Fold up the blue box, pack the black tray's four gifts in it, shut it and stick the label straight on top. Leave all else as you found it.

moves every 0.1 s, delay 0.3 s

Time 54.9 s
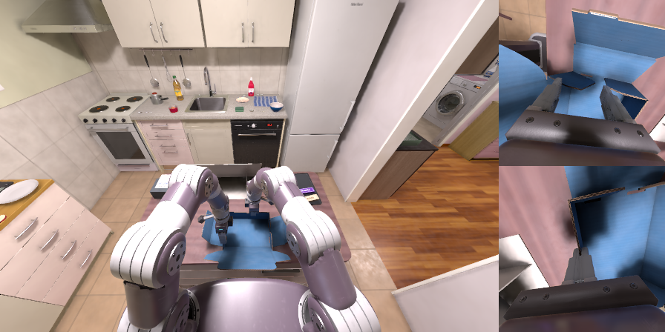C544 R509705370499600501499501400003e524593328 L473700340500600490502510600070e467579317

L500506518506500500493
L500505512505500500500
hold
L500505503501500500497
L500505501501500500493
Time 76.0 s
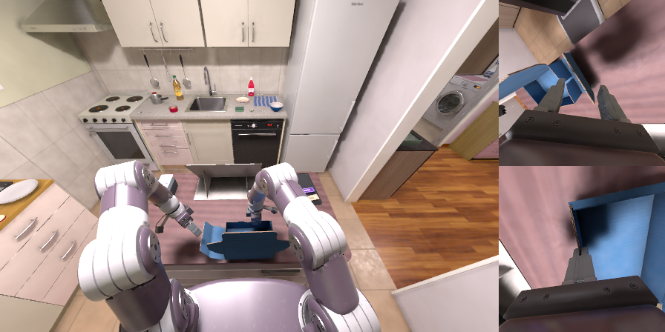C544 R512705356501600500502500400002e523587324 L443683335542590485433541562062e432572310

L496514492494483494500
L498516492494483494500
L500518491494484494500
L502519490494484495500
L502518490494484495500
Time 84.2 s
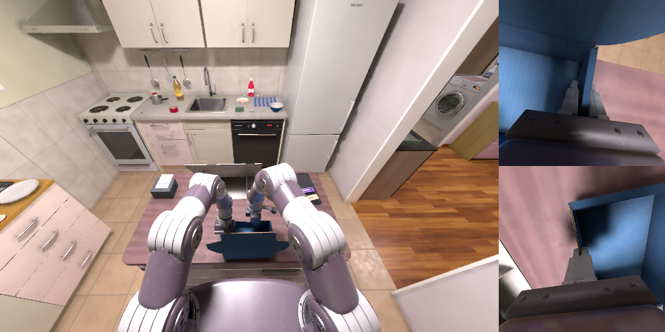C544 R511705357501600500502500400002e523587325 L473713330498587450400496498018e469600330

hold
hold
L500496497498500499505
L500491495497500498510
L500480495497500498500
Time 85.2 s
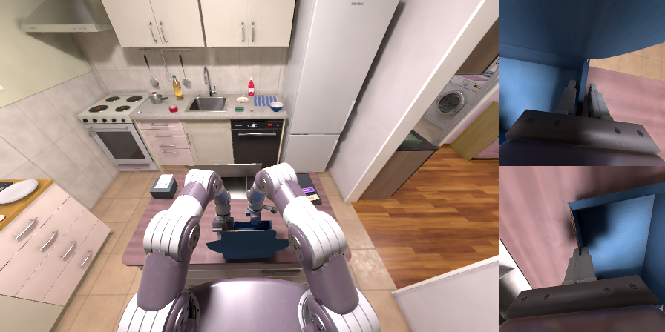C544 R511705356501600500502500400002e523587324 L473704327501583444400499498025e467595329

L471483508507513497500
R500499499 L470484508509514497500
R500490499 L471484509510514497500
R500478499 L471483509510514497500
R501465499 L471483508510515497500
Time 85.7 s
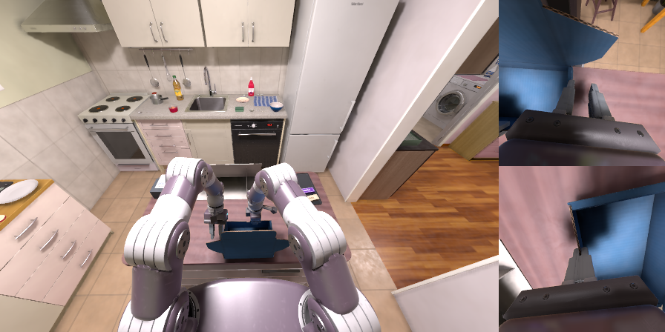C544 R511705357501600500502500400002e523587324 L465688330498587451401503511028e462578323

R501457498 L471483508510515496500
R501456498 L472483508510514496500
R502462498500502500500 L472483508510514497500
R506475498500509500500 L472483509510514497500
R510487497499516500500 L472482509510514497500
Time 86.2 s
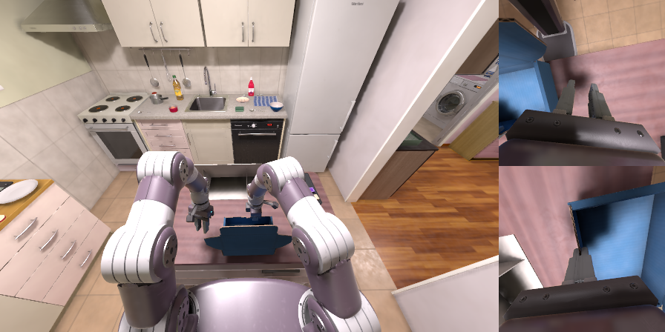C544 R511692357501600500502500400002e525576319 L450679335494595469407506537028e454567314

R512495496499519500500 L473482508510514497500
R512498495500519500500 L474483508510513497500
R512499494500519500500 L478486506509511498500
R511499492499519500500 L483488505507509498500
R510499491499518500500 L491493502
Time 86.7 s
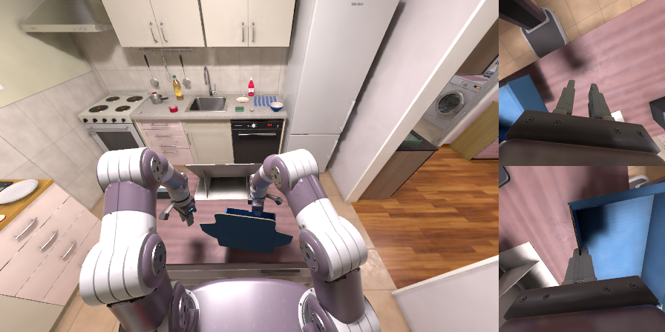C544 R515680356501600500482500402002e528568315 L435670340496599489421504561028e445558305

R510499491500518500500 L497497500
R509499491500519500500
R508499490499519500500
R507499490499519500500
R506500489500519500500
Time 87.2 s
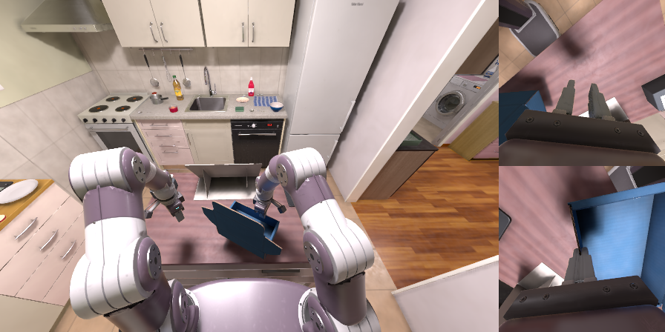C544 R520680352501600500448501414002e531565314 L427666343499600499429500571028e441555300

R505499489500519501500
R504498489500519501500
R503499488499519500500
R502499487499519500500
R500499487500519500500
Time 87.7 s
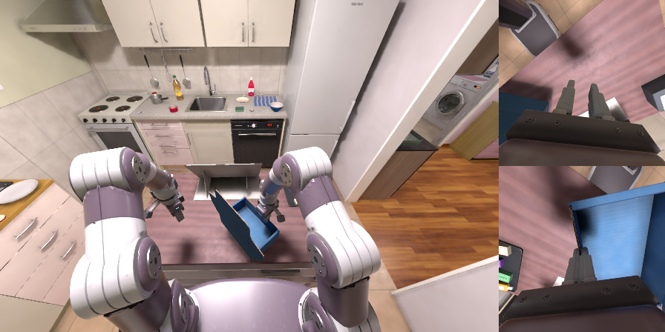C544 R523680347501600499421500439002e533563312 L427666343499600499429500570028e441555300

R499499487500519500500
R498499486500519501500
R498500486500519501500
R497499486500519500500
R496499486500519500500
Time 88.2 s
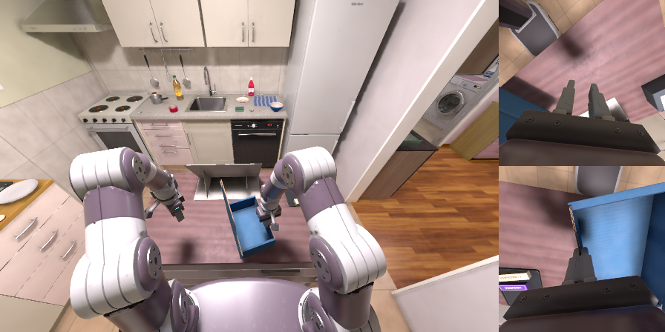C544 R524680341501600499404501471002e533561309 L427666343499600499429500570028e441555300

R495499486500519501500
R494499486500519501500
R493499487500518501500
R492499487500518500500
R491499488500519500500
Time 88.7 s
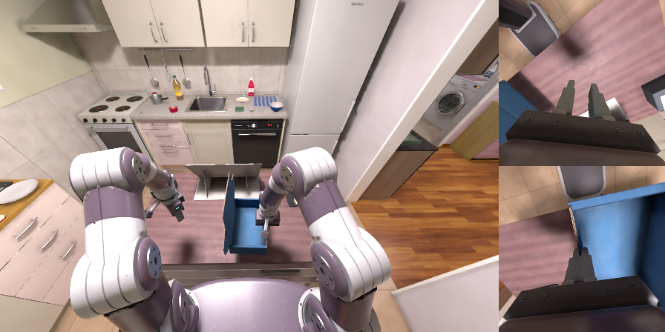C544 R521680334500600499400500507002e531560306 L427666343499600499429500570028e441555300

R490499489500519501500
R490499490500519501500
R489499490500519501500
R488499491500519501500
R488499492500519500500
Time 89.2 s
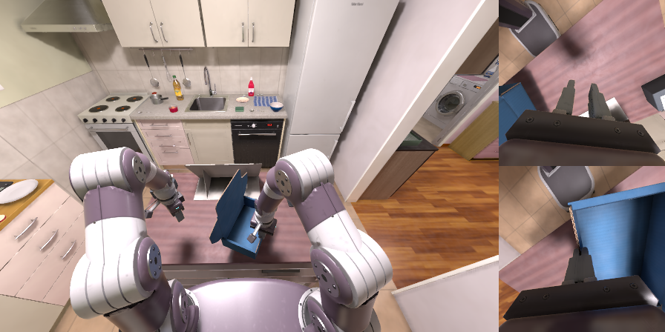C544 R516680328500600499409500542002e528559303 L427666343499600499429500570028e441555301

R488499494500519500500
R488499495500519501500
R487499495500519501500
R486499496501519500500
R486499497501519500500 L501499499
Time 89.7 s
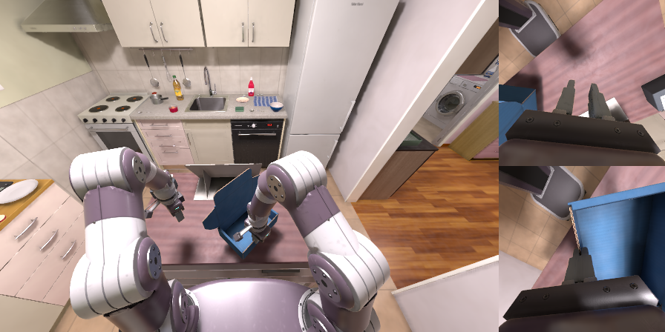C544 R510680324499600499430501572002e524559301 L427666343499600499429500570028e441555301

R487499498500519501500
R487499500500519501500
R487499501501519500500
R487499502501519500500
R487499502500518501500
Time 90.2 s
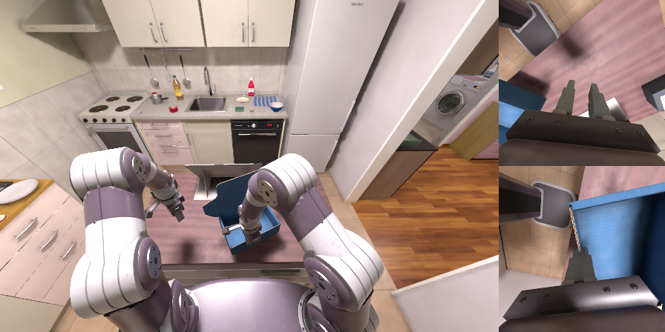C544 R502680323499600499460500592002e520559299 L427666343499600499429500570028e441555301

R489499502500516501500
R492499502501512500500
R496499501501507500500
hold
hold
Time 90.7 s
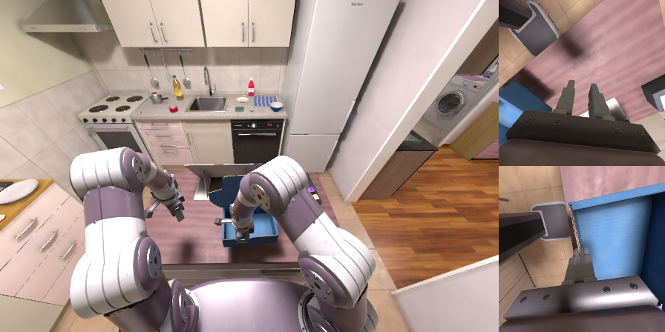C544 R495680324498600499494501600002e516561299 L427666343499600499429500570028e441555301

hold
hold
hold
R502499498
hold
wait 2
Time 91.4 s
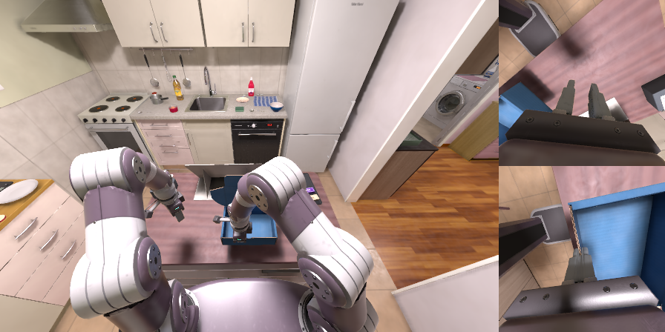C544 R494680325498600500500500600002e515561299 L427666343499600499429500570028e441555301

B500498500
B499492500
B499483501
B498474501
B497465501
B496457501
